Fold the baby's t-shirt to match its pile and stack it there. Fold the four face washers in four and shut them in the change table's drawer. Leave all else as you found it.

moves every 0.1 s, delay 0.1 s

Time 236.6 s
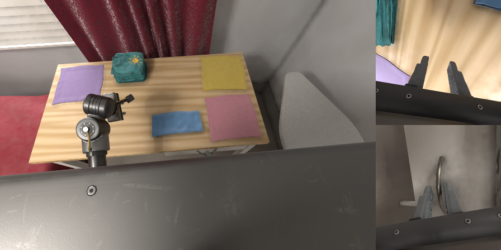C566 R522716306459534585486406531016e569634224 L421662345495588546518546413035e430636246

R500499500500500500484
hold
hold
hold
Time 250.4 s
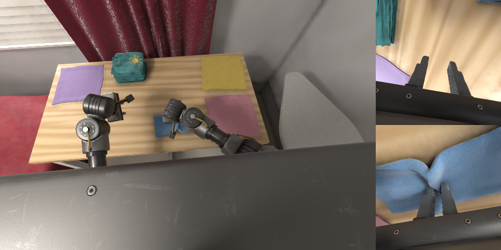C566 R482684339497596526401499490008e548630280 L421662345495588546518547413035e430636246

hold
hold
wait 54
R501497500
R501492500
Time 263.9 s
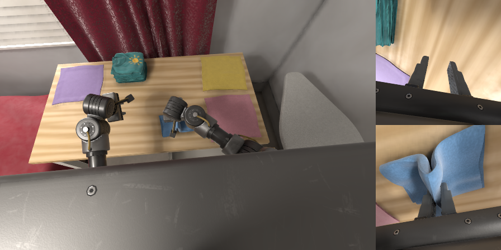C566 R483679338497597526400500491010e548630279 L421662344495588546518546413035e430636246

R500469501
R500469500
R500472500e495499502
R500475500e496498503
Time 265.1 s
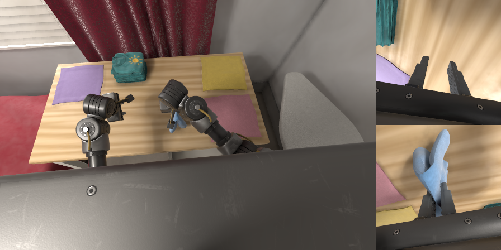C566 R484657338497597526400500491010e543629279 L421662345495588546518546413035e430636246

hold
hold
hold
hold
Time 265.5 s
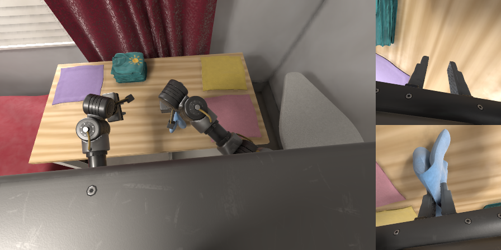C566 R484657338497597526400500491010e543629279 L421662345495588546518546413035e430636246

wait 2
R503500487500499502500
R506500473500499504500
R508501464500500505500
R508500463500500505500
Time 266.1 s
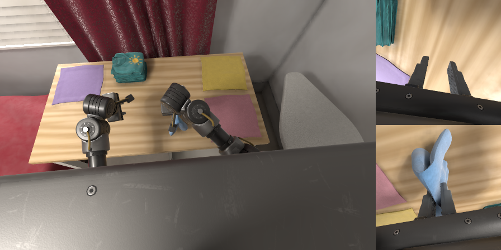C566 R485658333495597526401497490010e546631274 L421662344495589546518546413035e430636246

R508501463499500505500
R508502462499500505500
R508503462499500505500
R509503460499500505500
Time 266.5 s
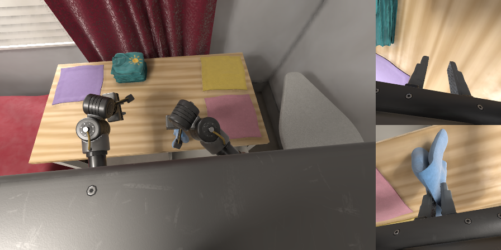C566 R488658318488596525401490490010e552635263 L421662345495588546518546413035e430636246

R510504456499500506500
R511507452499500507500
R511510450499499507500
R511513450499499507500
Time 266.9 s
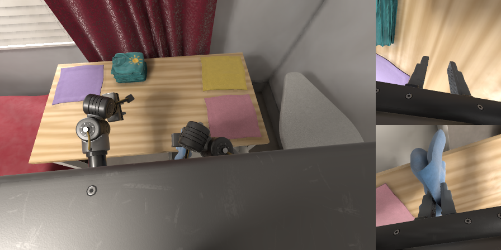C566 R492660301481595525402483491010e564637251 L421662345495588546518546413035e430636246

R510516456499500507500
R509519464499500507500
R506520476499500507500
R503521485499499506500
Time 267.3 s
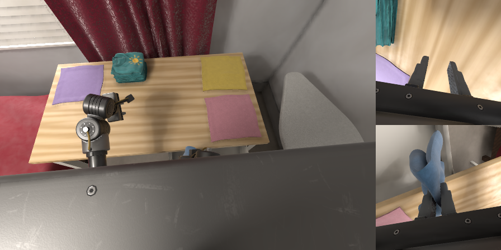C566 R496666283473593524404474491010e583634249 L421662345495588546518547413035e430636246

R500521489498499506500
R498519490498499505500
R501519493e495466596
R503520494499500503500e483463588
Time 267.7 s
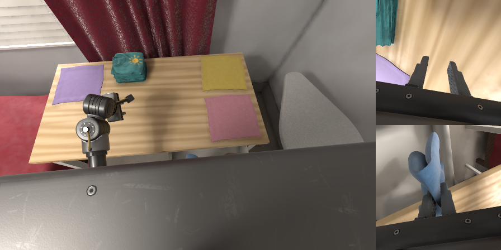C566 R497673278466591523406467490010e592627275 L421662345495588546518547413035e430636246

R505520498e480469564
R506520497499500502500e482480537
R505522498500500504500e486489521
R505529497500500506500e499501498
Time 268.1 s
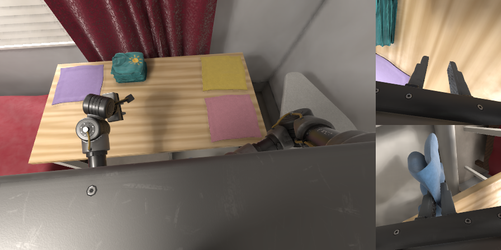C566 R499681276463590522407464491010e584615302 L421662344495588546518546413035e430636246

R504530500500500506500e510509484
R504526501500500506500e516510478
R503522502500500506500e517510478
R503520501500500506500e516508478
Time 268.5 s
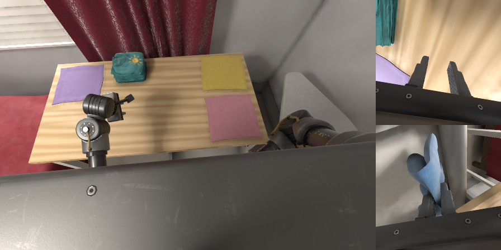C566 R500692275457588522410458491010e586617299 L421662345495588546518546413035e430636246

R503518501500500506500e513506482
R503514501500500505500e509503488
R503509500500500504500e505502494
R501504500
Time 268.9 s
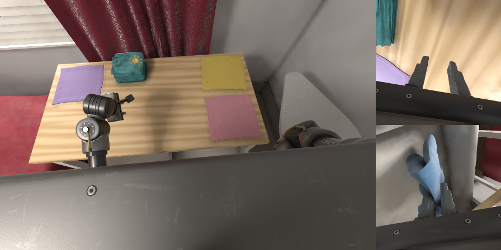C566 R502700276451584521413452492010e591620292 L421662345495588546518546413035e430636246

hold
hold
R500499500500500501500
hold
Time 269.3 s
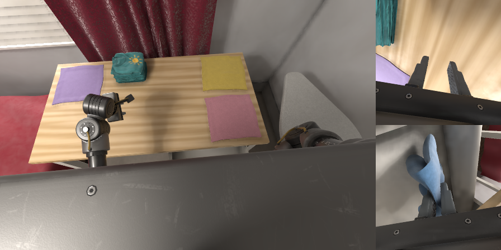C566 R502701275450584521414450491010e592620291 L421662345495588546518546413035e430636246

R500500500
hold
hold
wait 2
R501506500500500501500
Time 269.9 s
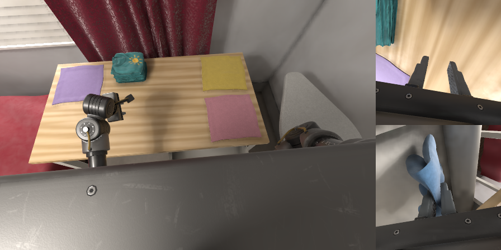C566 R502700276449584522414450491010e592620291 L421662345495588546518546413035e430636246

R503512500500500502500e504503491
R505514500e507504487
R508513500500500502500e509503488
R511510501e510500492
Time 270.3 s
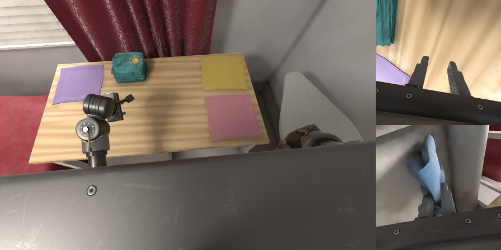C566 R503704276448583521414449491010e593621288 L421662345495588546518546413035e430636246

R514509502499500502500
R517507502499500502500
R521506502500500502500
R522505502500500503500
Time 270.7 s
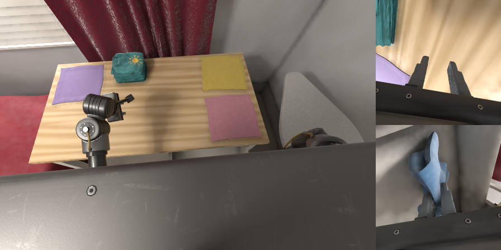C566 R508708276447582521415447492010e597620286 L421662345495588546518546413035e430636246

R522506502
R521507501500500502500
R520507501
R518506501
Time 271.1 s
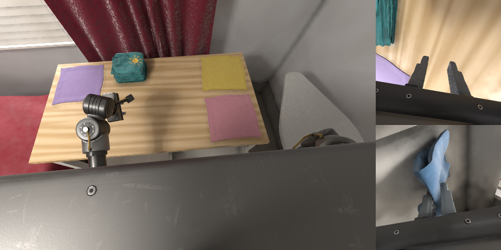C566 R517711277445581521417445492010e603618285 L421662345495588546518546413035e430636246

R518507502500500501500
R517508502500500502500
R516508502
R516508502
